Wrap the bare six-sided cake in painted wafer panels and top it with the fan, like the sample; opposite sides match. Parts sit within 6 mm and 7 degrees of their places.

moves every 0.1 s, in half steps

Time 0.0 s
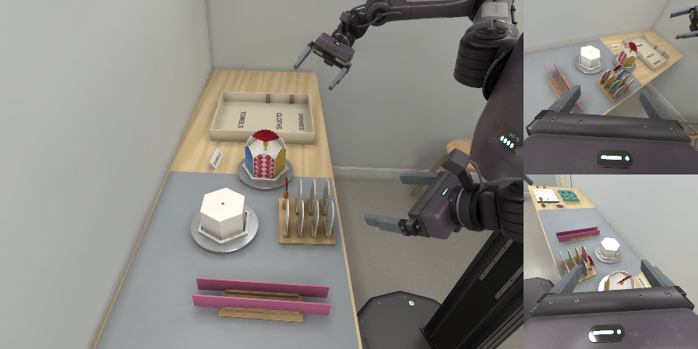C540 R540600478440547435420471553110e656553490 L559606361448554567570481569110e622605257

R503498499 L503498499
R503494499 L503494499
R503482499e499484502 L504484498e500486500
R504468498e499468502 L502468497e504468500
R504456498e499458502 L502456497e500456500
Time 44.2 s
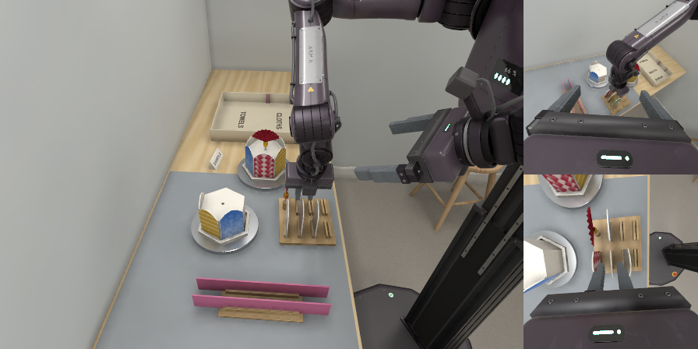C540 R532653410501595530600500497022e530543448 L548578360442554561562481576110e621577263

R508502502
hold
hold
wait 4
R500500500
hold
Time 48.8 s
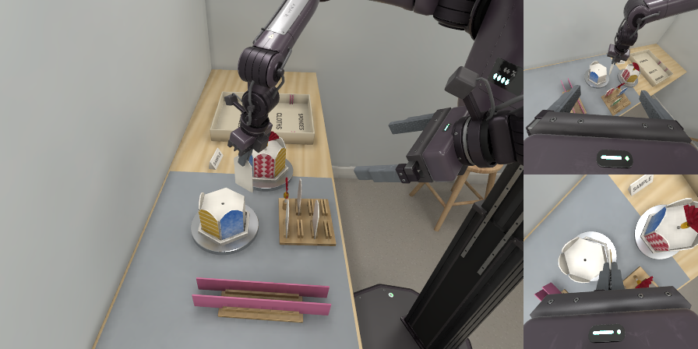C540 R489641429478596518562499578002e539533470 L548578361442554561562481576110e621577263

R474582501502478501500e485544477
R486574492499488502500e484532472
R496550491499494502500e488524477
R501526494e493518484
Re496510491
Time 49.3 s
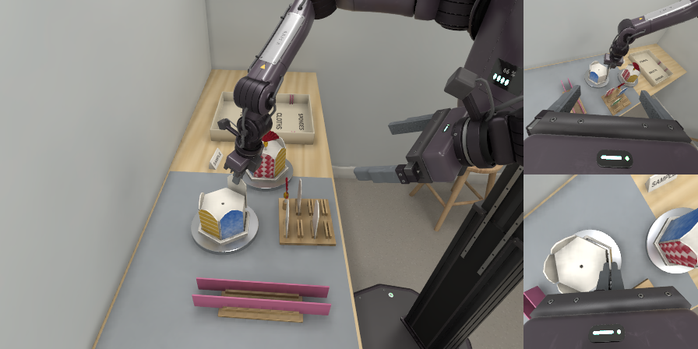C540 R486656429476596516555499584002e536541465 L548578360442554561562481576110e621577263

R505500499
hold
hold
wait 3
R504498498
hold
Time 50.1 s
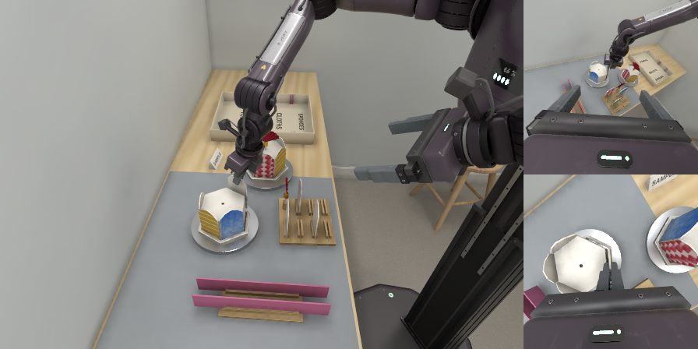C540 R486656428476596516555500584002e536542464 L548578360442554561562481576110e621577263

hold
hold
R499500495
R496502491
R498504492499500502500
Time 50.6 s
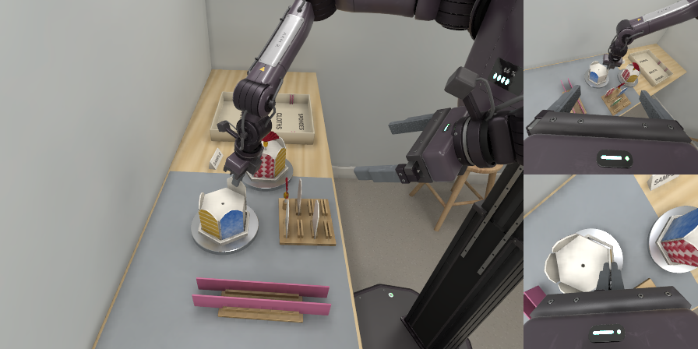C540 R485657427476596516555500584002e536542463 L548578360442554561562481576110e621577263

R499504495
R501508498
R503512499
R503514499
R503514499
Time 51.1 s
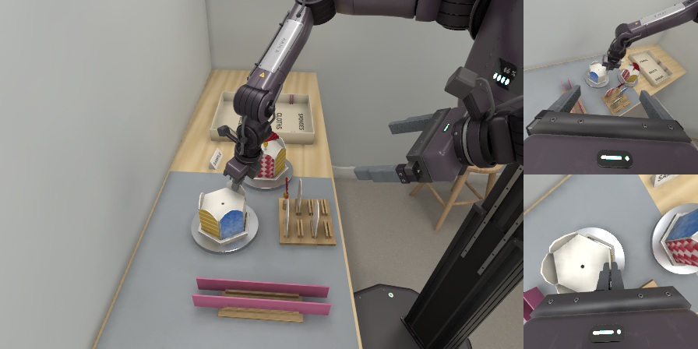C540 R485660427475596516555500584002e535544462 L548578360442554561562481576110e621577263

R503512499
R502508501
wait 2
R503498499
hold
R503498499501500498520
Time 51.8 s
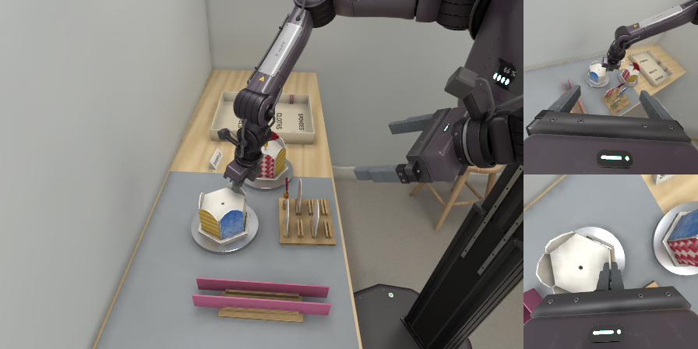C540 R485662427475596516555500584002e535545461 L548578360442554561562481576110e621577263

hold
hold
hold
hold
hold
hold
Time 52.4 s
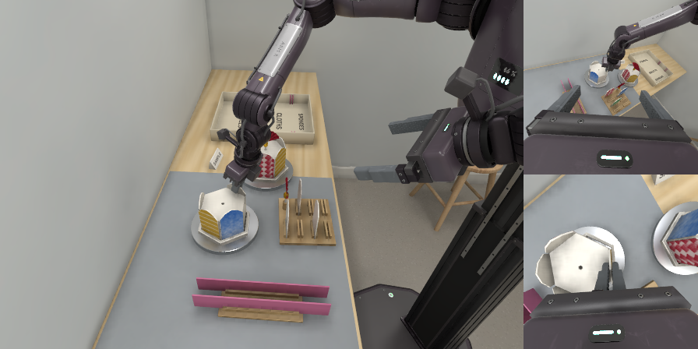C540 R485662427476596516555500584013e535545461 L548578360442554561562481576110e621577263

hold
hold
hold
R503496499
R503486499
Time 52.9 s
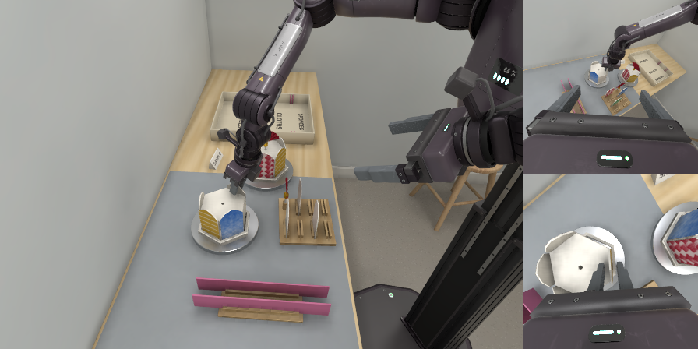C540 R485662427476596516555499584022e535545461 L548578360442554561562481576110e621577263

R503472499500502500500
R509456501500508500500
R520448502500514500500e503474511
R535456504500524500500
R548472505502532501500
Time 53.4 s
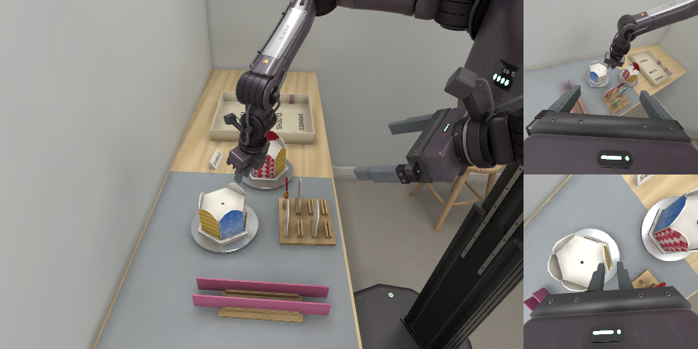C540 R490651428479596519566500575022e536540465 L548578360442554561562481576110e621577263

R554486507502536501500
R559492507500536500500
R559496507500536500500
R559498507500538500500
R560498505500538500500
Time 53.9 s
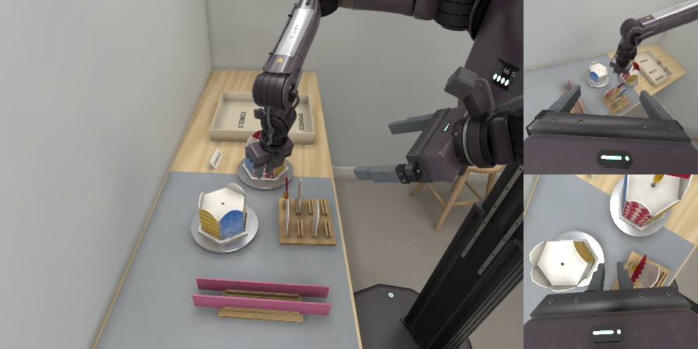C540 R506649429486596526588500547022e538541468 L548578360442554561562481576110e621577263

R560498505500538500500
R561500506500538500500e501506498
R561502506501538498500e500504500
R560502505501536498500e501504503
R559506502500536500500
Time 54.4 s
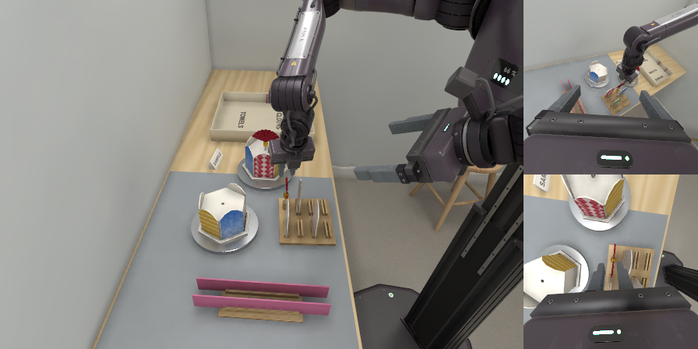C540 R522650431496596529599500513022e539543470 L548578360442554561562481576110e621577263

R555510505500530500500
R549514504500524500500
R536514503500514500500
R520510502
R509504501500502500500
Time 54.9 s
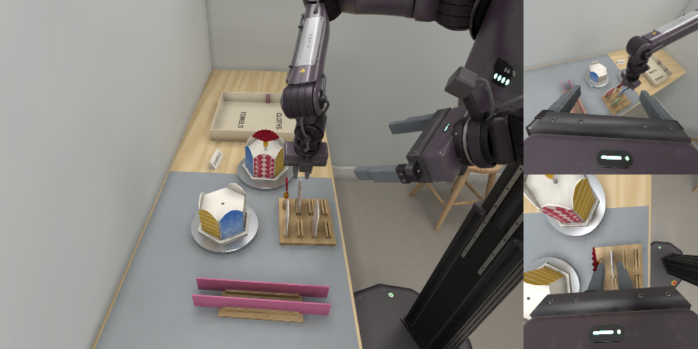C540 R532654432501596529600500497022e540546471 L548578360442554561562481576110e621577263

hold
hold
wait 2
R503508499
R503518499
R503530499
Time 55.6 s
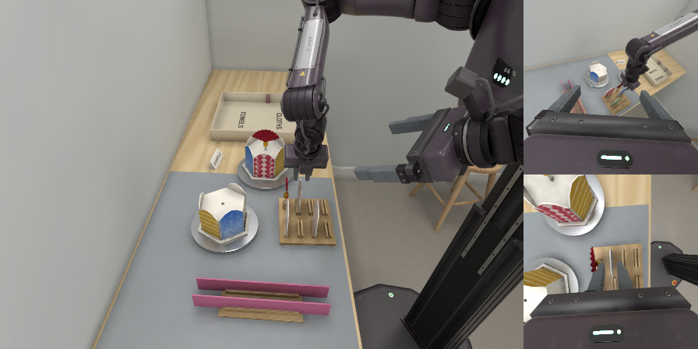C540 R532656432501596529600500497022e540547470 L548578360442554561562481576110e621577263

R501536498
R503530499
R503520499
R504510500
hold
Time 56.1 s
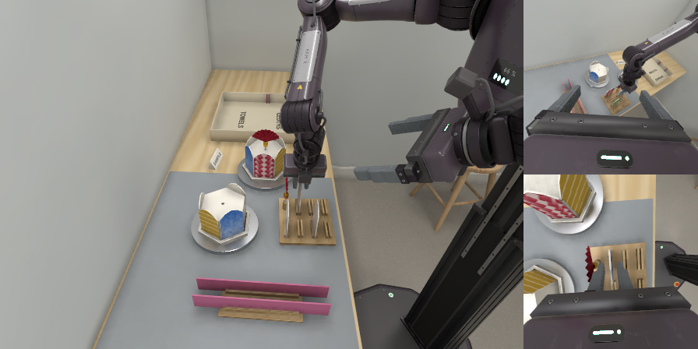C540 R532663431501596530600500497022e539550468 L548578360442554561562481576110e621577263

hold
R503500499500498500478
hold
hold
hold
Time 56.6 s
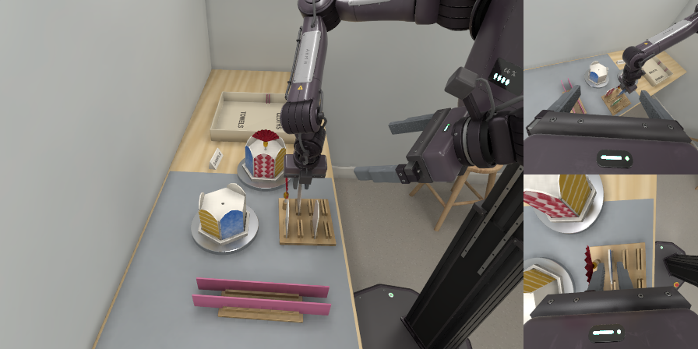C540 R532663431501596530600500498022e539550468 L548578360442554561562481576110e621577263

hold
hold
hold
hold
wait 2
R502488501
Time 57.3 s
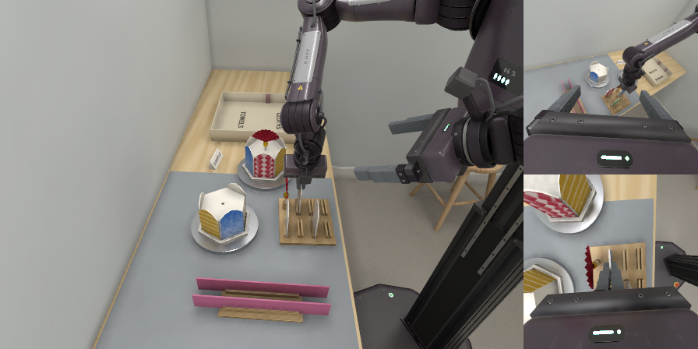C540 R532663431501596529600500498002e539550468 L548578360442554561562481576110e621577263

R502478501
R501462498500496500500
R503448499500490500500e501472510
R503440499500480500500
R502436501500472500500
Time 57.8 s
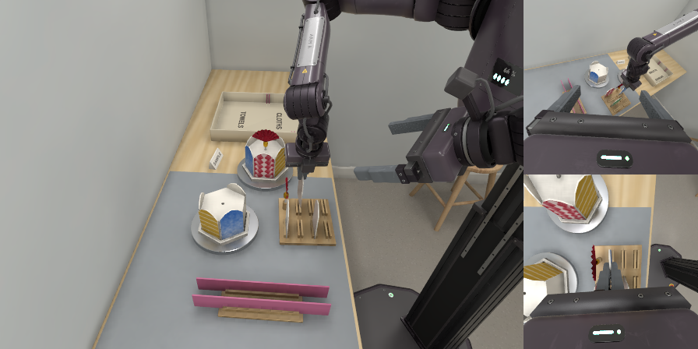C540 R532652431498596529600500506002e541545471 L548578360442554561562481576110e621577263

R502436501500466500500e506458510
R500438500502464501500e502456508
R497440498502464501500e509470512
R490442501501464498500e511468513
R477448503501464498500e512462514
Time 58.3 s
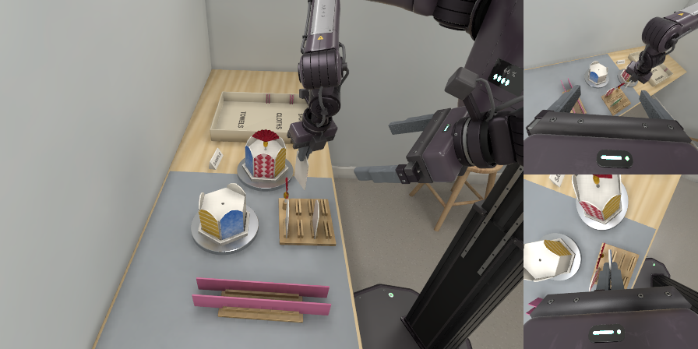C540 R531635431489596527592500540002e544534476 L548578360442554561562481576110e621577263

R465458505500464500500e516470516
R453474505500462500500e514488515
R444486504500462500500e512496514
R440494506499464502500
R440498506501464503500
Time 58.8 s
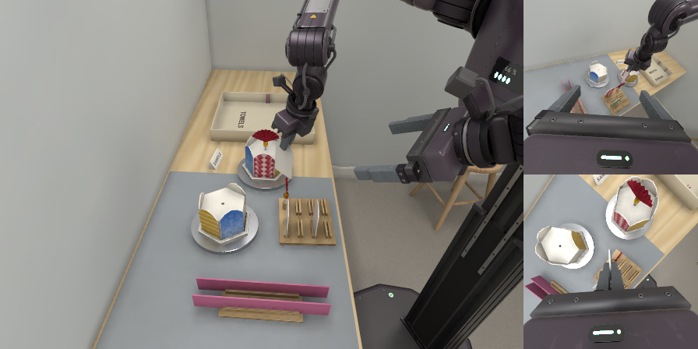C540 R517629433480596521572499569002e548530481 L548578360442554561562481576110e621577263

R440498506501462503500
R441498505500462500500
R441498505500462500500
R440498506499462502500
R441498505499464502500
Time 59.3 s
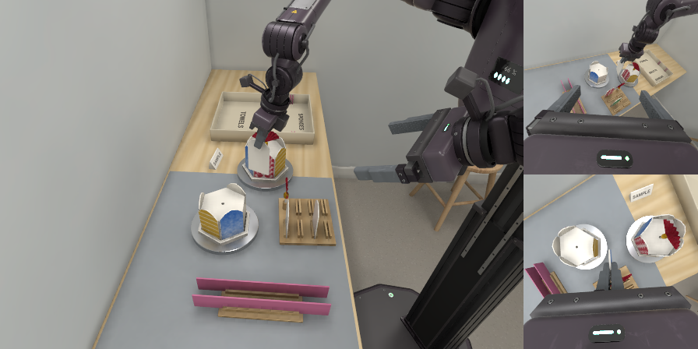C540 R499629435474596513543500590002e551531484 L548578360442554561562481576110e621577263

R441496505500464500500
R441498505500462500500
R440500504500462500500
R441504502502462501500e487512487
R443508501501462503500
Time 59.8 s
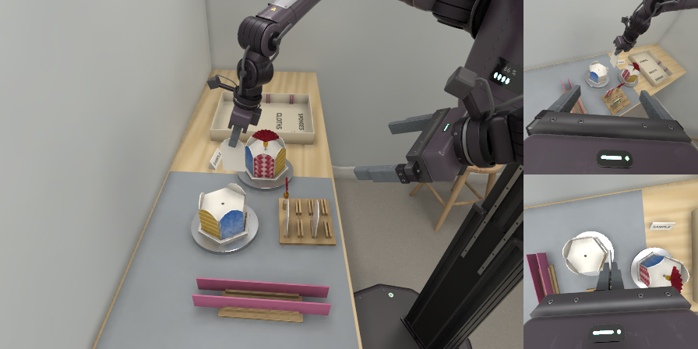C540 R482629436471596503508499600002e549532483 L548578360442554561562481576110e621577263

R449518500499462502500
R452526495500462500500
R462536489500464500500
R471544485499464502500
R484552484499464502500
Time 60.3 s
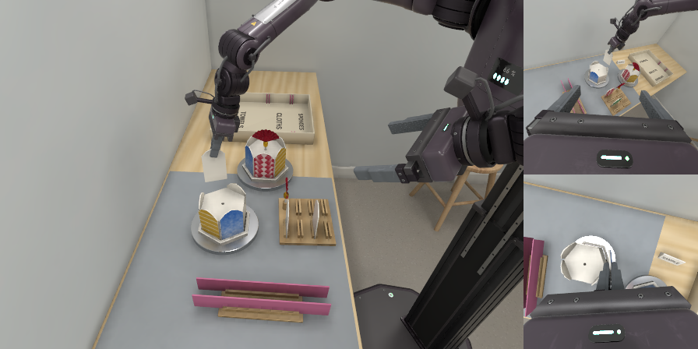C540 R469639435472596492472500596002e543535476 L548578360442554561562481576110e621577263

R497558482500468500500
R505562480502478501500
R508560479501488503500
R509542485
R508522491500500500500
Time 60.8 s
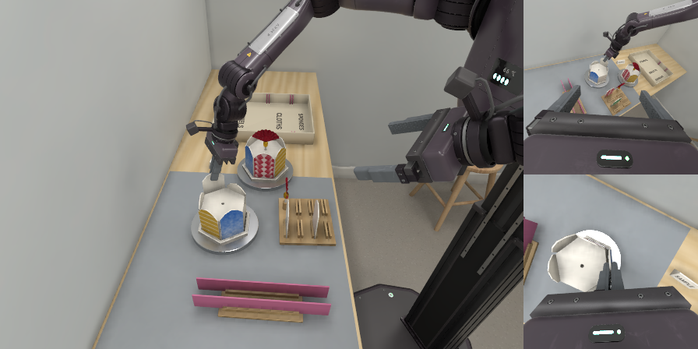C540 R469655430473596487455499589002e539542470 L548578360442554561562481576110e621577263

hold
hold
hold
R503498499
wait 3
R504500498
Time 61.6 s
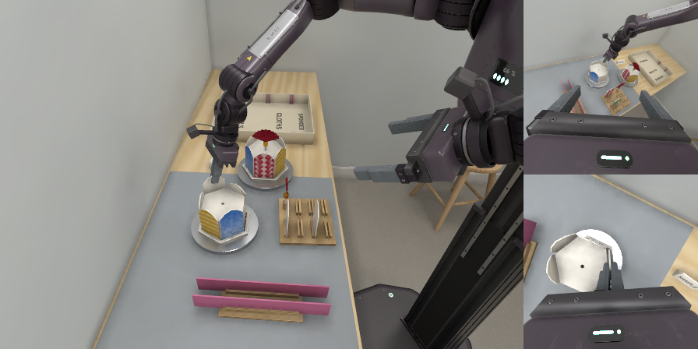C540 R469656429474596487455500589002e539543469 L548578360442554561562481576110e621577263

R504502493
R504504493497500501500
R506504494
R505508499
R503510499
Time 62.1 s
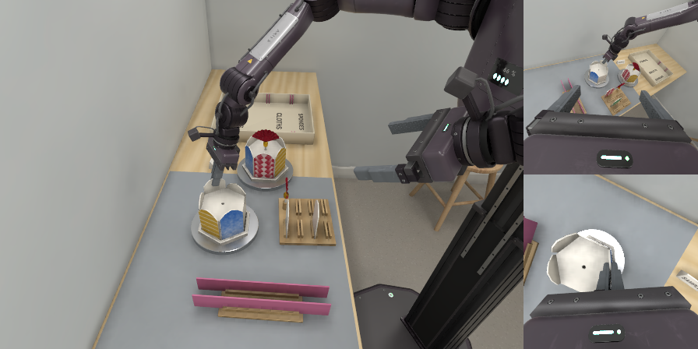C540 R470658428474595486455501589002e539544468 L548578361442554561562481576110e621577263

R503514499
R501516498
R504512498502500501500
R503506499
hold
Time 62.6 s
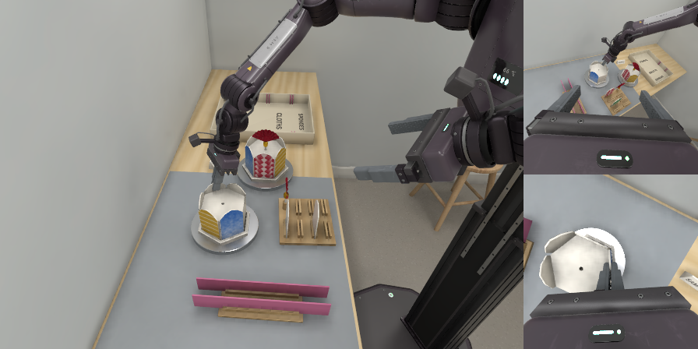C540 R469662428473596487455500590002e538546467 L548578360442554561562481576110e621577263

hold
hold
R503498499500500500520
hold
hold
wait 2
